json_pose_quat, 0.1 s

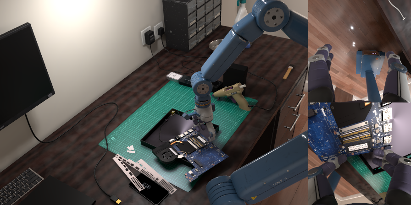R 567 -281 53, -4 8 -100, 23 -97 -9, 59, tips 0 -38 137, 12 38 138, -12 37 138. L 659 225 129, 0 0 -100, 0 -100 0, 126, tips 0 75 145, 12 -74 147, -12 -74 147. Camera 810 625 958, -5 -79 -61, -98 14 -10
{"right": {"position": [0.567, -0.281, 0.053], "rotation": [0.042, -0.992, -0.118, 0.015], "gripper": 0.059, "thumb": [0.000, -0.038, 0.137], "index": [0.012, 0.038, 0.138], "middle": [-0.012, 0.037, 0.138]}, "left": {"position": [0.659, 0.225, 0.129], "rotation": [0.000, 1.000, 0.000, -0.001], "gripper": 0.126, "thumb": [0.000, 0.075, 0.145], "index": [0.012, -0.074, 0.147], "middle": [-0.012, -0.074, 0.147]}}

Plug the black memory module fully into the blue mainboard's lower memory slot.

{"right": {"position": [0.567, -0.281, 0.052], "rotation": [0.040, -0.992, -0.118, 0.012], "thumb": [0.000, -0.038, 0.136]}}
